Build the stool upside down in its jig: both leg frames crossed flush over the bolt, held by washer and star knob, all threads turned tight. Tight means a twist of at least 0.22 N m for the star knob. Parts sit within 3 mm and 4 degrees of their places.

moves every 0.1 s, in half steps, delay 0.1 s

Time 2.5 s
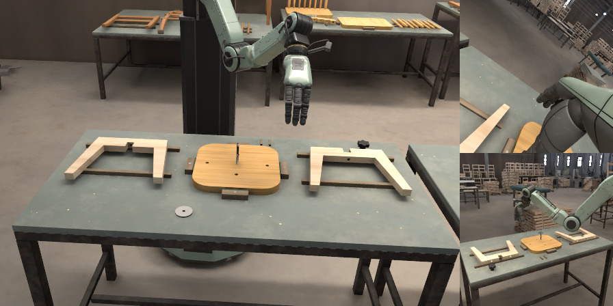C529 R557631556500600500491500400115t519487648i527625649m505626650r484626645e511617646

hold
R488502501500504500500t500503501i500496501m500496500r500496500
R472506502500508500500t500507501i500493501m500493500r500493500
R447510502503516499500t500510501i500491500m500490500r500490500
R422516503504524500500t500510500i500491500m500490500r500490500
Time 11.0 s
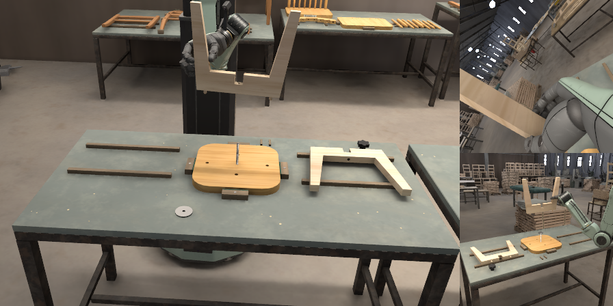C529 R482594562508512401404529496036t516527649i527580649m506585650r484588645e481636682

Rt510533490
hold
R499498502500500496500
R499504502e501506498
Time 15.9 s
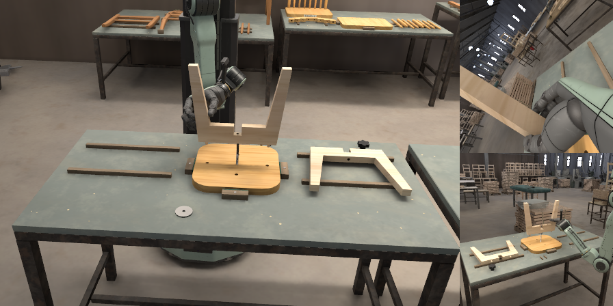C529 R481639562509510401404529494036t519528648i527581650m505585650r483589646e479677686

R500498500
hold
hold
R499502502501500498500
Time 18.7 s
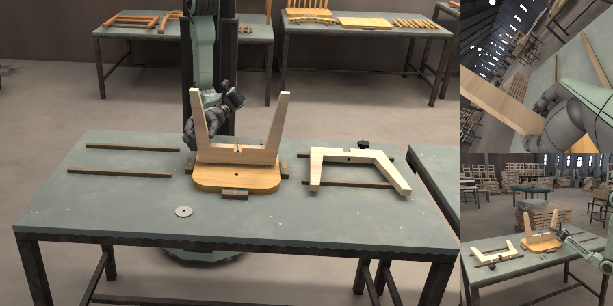C529 R482658562510511401404527494036t520527649i527581650m505585650r484587645e475677695

R500506500
R500506500
hold
hold
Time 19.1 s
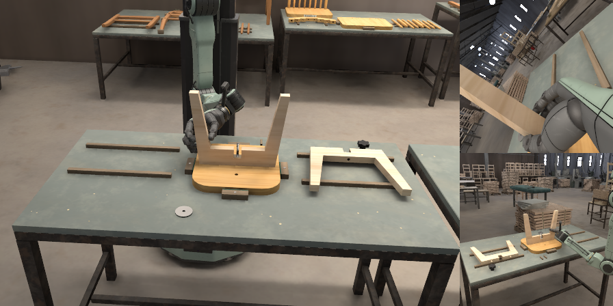C529 R482660562510511401404527493036t520527649i527581650m505585650r484587646e475677696

R501500503500500500500t507524493i500487496m500493498r501500500
Rt502508498i500496499m500498499r501500500
R498500504t500499500i499500500m500501500r499500500
Ri500501500r499500500
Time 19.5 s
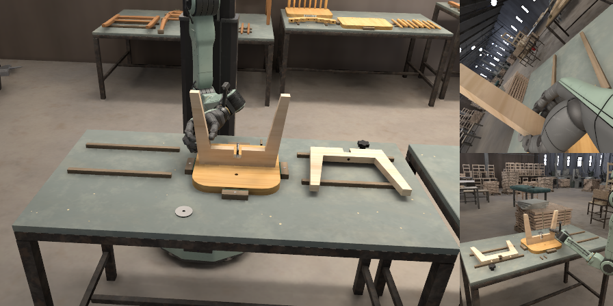C529 R482660562510511401403525493037t521527648i528581650m505585650r484588646e475677696

R499500502i500501500m500501500r500501500
R500500504t500501500i500501500m500501500r500502500
R499498515t501498500i500503500m500503500r500503500
R496496525t500494500i500507500m500506500r500506500
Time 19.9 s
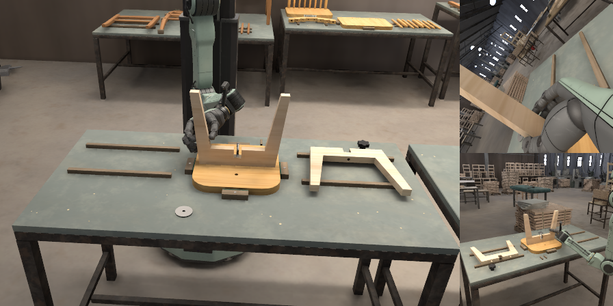C529 R482660563510511401404526493042t520524649i527583650m505587650r484589646e475677696

R496496534t500491499i500510500m500509500r500509500
R497496541t499491500i500511500m500511500r500510500
R498496535t499491500i500511500m500511500r500511500
R497498523i500509500
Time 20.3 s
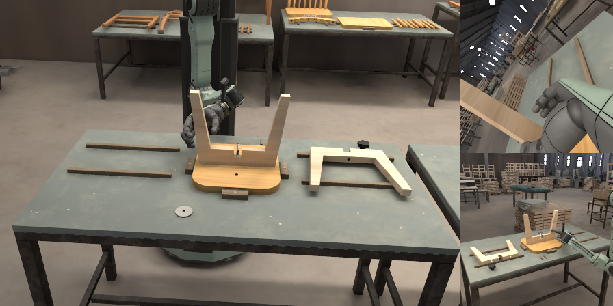C529 R481659571510511401404527494063t520514648i527595650m505598650r483600646e472677702

R499498511t500497500m500503500r500503500
Rr500499500
R500500500m501499500r500498500
hold
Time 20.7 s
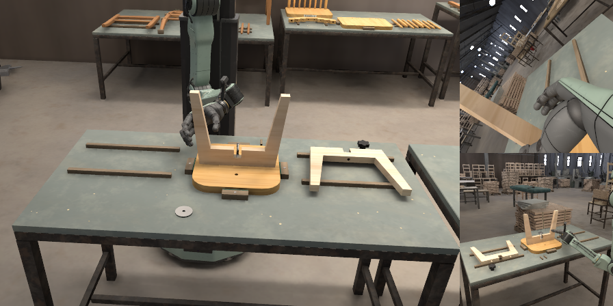C529 R481659573510511401404527494073t519510649i527602650m505603650r484605646e470677705

hold
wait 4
R507486508501496507500
R514470516503490515500
R526452524505484525500
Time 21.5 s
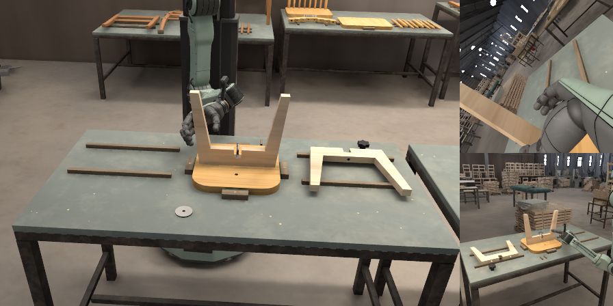C529 R481658574511511401403524492073t519510649i527602650m506602650r484604646e470677705

R537438528507478535500
R555426519508472542500
R571420502503468547500
R578418484499470547500
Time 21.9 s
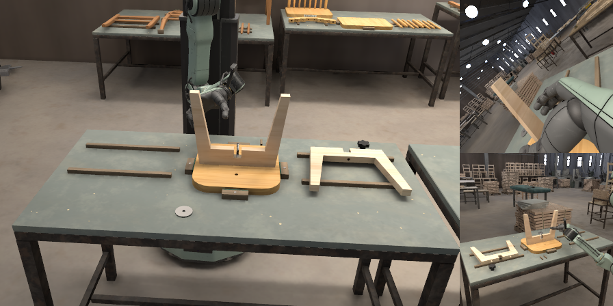C529 R490645579522521405403501477073t519510649i527602650m506602650r484604646e468676707

R577418468494470546500
R572422451491468545500
R563430438489466539500
R548444432490466529500
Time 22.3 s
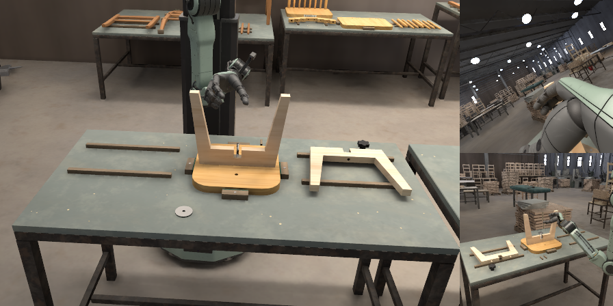C529 R506630574533528410414471459073t519510649i527602650m506602650r484603646e475677696

R534456434490466520500
R529460434490468515500
R535458423496472516500
R545458413503476517500
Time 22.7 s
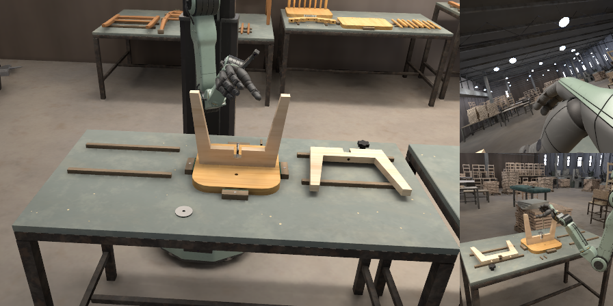C529 R518617558551530420437450441073t519510649i527602650m506602650r484603646e481676681

R559462411509478522500
R570468417511480526500
R580476426514478530500
R593488437514474534500
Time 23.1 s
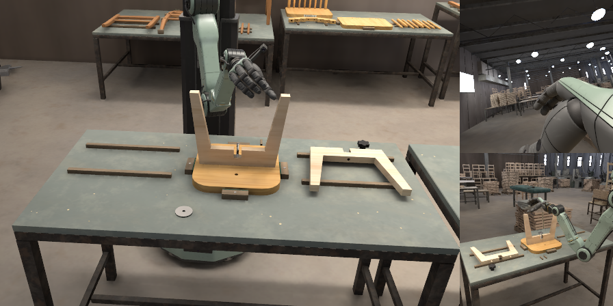C529 R531609540558544431458444429073t519510649i527602650m506602650r484603646e489668655

R603506452509472539500
R609524463507468539500
R609540479505466539500
R606552494502466539500
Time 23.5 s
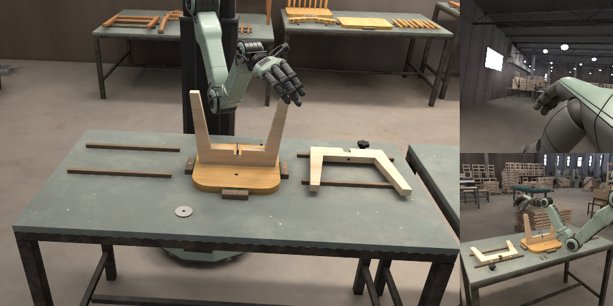C529 R553611530555565447491442419073t519510649i527602650m506602650r484603646e498656638

R601558509501466541500
R597560521501462543500
R588562529502460544500
R578562533506460541500
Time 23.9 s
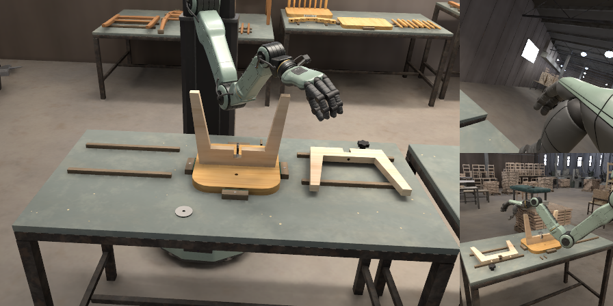C529 R575623532544581461531446422073t519510649i527602650m506602650r484603646e507650634

R566558534507458539500
R555558533509454536500
R543556531510452532500
R535552529511452531500
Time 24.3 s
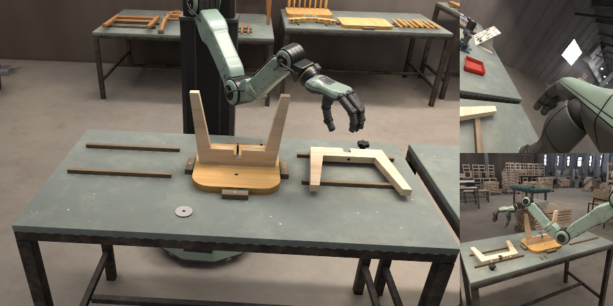C529 R588634539529592474564461434073t519510649i527602650m506602650r484603646e514643630

R528548525512450529500
R520548522513450527500
R516544517511452526500
R512542515510454525500
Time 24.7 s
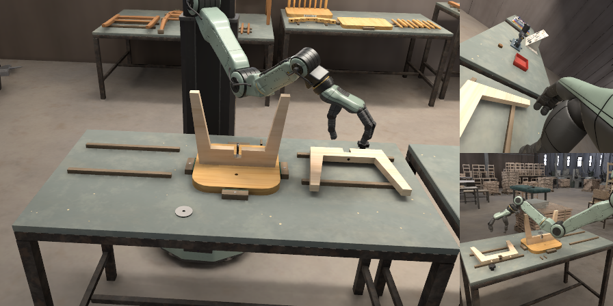C529 R596647546511599491593487466073t519510649i527602650m506602650r484603646e519632623

R510538516507458522500
R506534519505464521500
R503524517505472516500
R501514512505480512500
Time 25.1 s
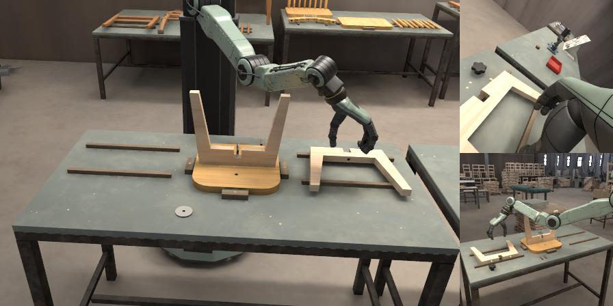C529 R597656550495600498600505498073t519510649i527602650m506602650r484603646e525618617

R500508504502488505500
hold
R500500500500500500500
hold
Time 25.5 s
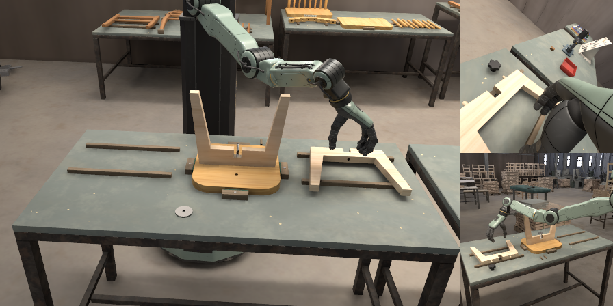C529 R597658552489599499599511508073t519510649i527602650m506602650r484603646e527612616

R500500500
B503500504
B510500516
B519501531
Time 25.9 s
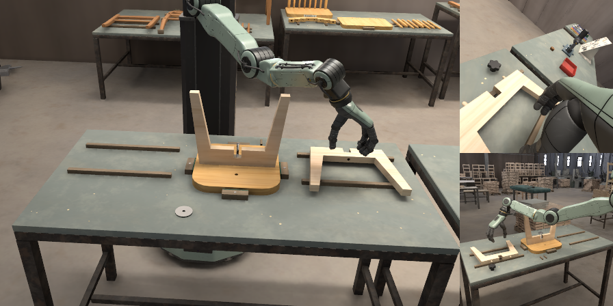C529 R598658552489599499599511508073t519510649i527602650m506602650r484603646e527612616

R503504499 B526501543
R504504500 B531501549
R502500501 B532501552
B530501550
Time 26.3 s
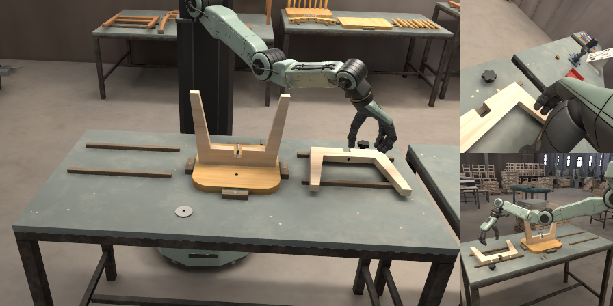C529 R616658557489599498597511520073t519510649i527602650m506602650r484603646e539612612

B525501541
B517501528
R497498501 B508500513
R494496499
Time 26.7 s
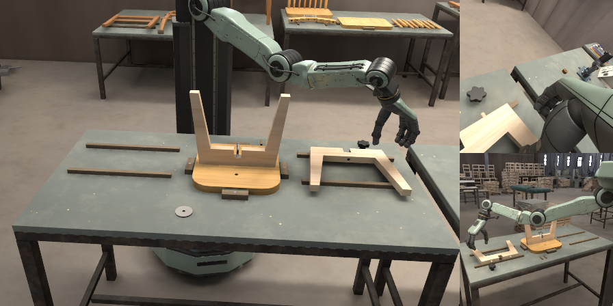C529 R635658565489599497594511532073t519510649i527602650m506602650r484603646e551612610

hold
hold
hold
R503502499
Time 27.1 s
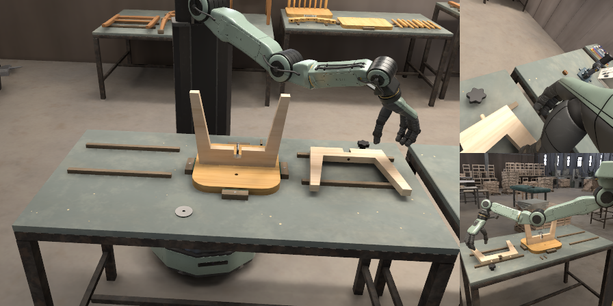C529 R635658565490599496594511532073t519510649i527602650m506602650r484603646e551612609

hold
hold
hold
hold
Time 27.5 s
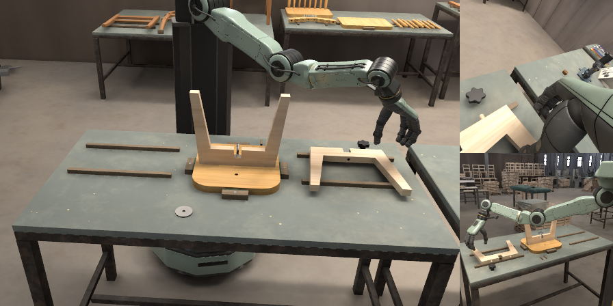C529 R635658565490599496594511532073t519510649i527602650m506602650r484603646e551612609

R499514497
R499528497
R497544496
R497552496500502500500
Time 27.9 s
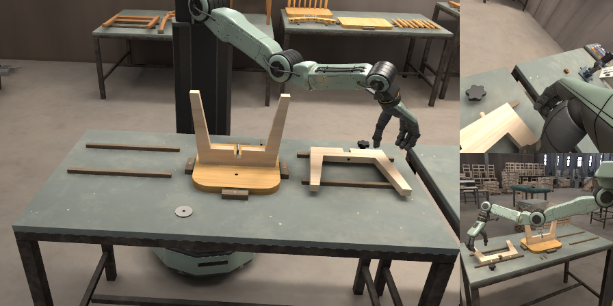C529 R635662565490599496594511533073t519510649i527602650m506602650r484603646e551613609

R496544498
R498528499
R500512500
hold
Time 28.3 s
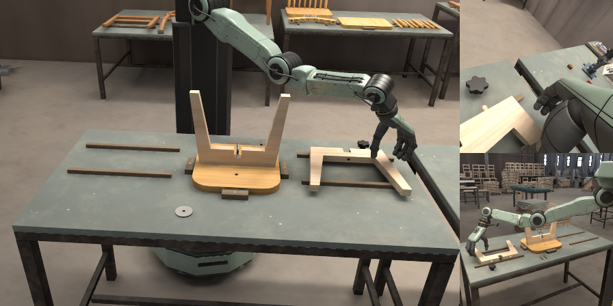C529 R634671564489599497594511532073t519510649i527602650m506602650r484603646e550615610

hold
R500510500t500502500i500498500m500498500r500499500
R500522500t500505500i500495500m500495500r500495500
R500532500t500505500i500495500
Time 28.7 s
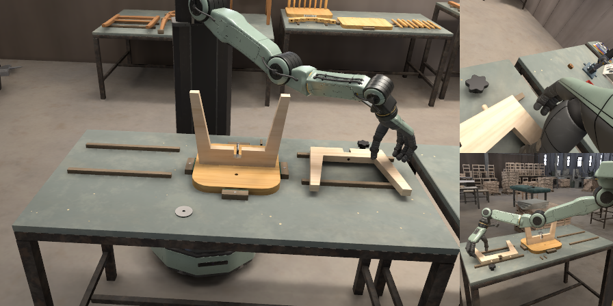C529 R634672564490599497594511532071t519511649i527601650m506601650r484603646e550615610

R500536500t500505500i500495500m500495500r500495500
R500530500t500504500i500495500m499495500r500495500
R500520500t500504500i500495500m499495500r500495500
R500510500t500504500i500495500m500495500r500495500
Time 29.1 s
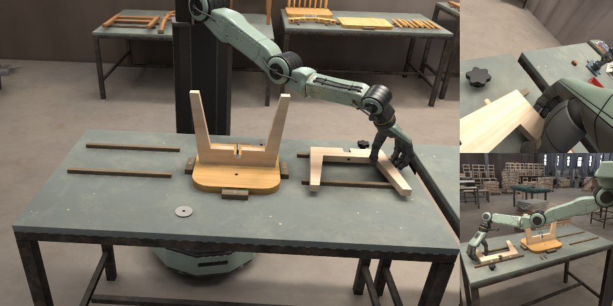C529 R635679564489599497594511532058t520517649i527594650m505594650r484596646e550615610

Rt500504500i500495500m500495500r500495500
Rt500504500i500495500m500495500r500494500
Rt500504500i500495500m500495500r500494500
Rt500504500i500501500m500495500r500494500
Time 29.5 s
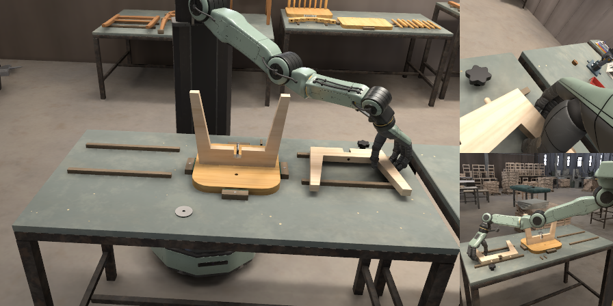C529 R635680564490599497594511532047t520522649i527589650m505588650r484589646e550615610

Rt500504500i500501500m500495500r500494500
Rt500504500m500495500r500494500
Rt500504500m500495500r500494500
Rt500504500m500500499r500494500
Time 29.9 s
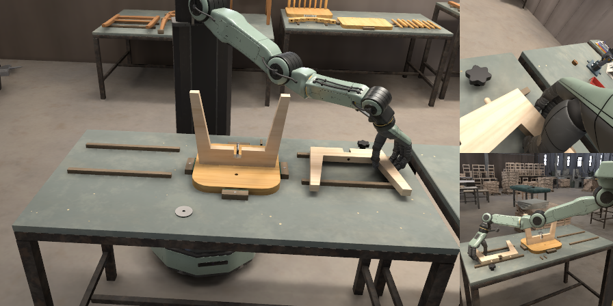C529 R635680564490599497594511532041t520526649i527590650m505583650r484581646e550615610

Rt500505499i500496499m500498499r500500499
Rt501517496i500490498m500494498
Rt502528492i499484497m501490497r500503500
Rt502530491i499483497m501490497
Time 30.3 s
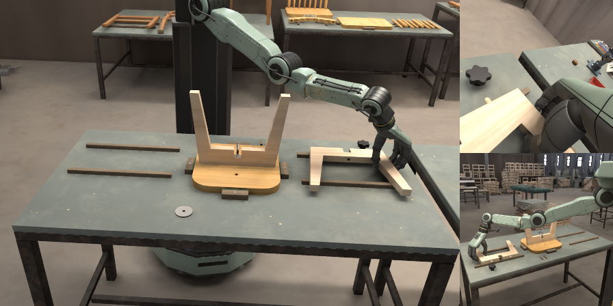C529 R634680564490599497594511532037t520529648i527588650m505582650r484580645e550615610

R500498500t501523494i500486498r500500501
Rt501520495i500488498m500491498r500499500
Rt501523493i500486497
R500496500t502529491i500483496m500489496
R500482500t501522494i500487497m500491497
R500464500
R496440494496502500500t501526493i499485497m501491497
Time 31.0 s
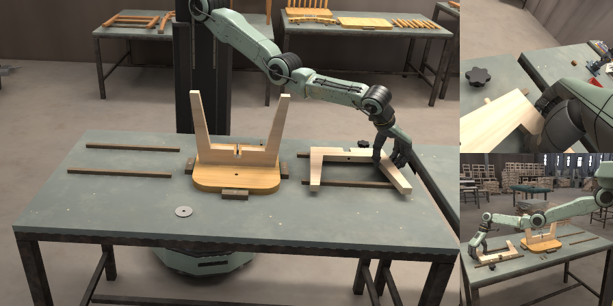C529 R635679564490599497594511532036t520529648i528587650m505582650r484580645e550615610

R493424483491504500500t502529491i499484497m501490497
R483428462483510498500t501531490i500484496
R474440442472516497500t501532490
R465450433465518498500
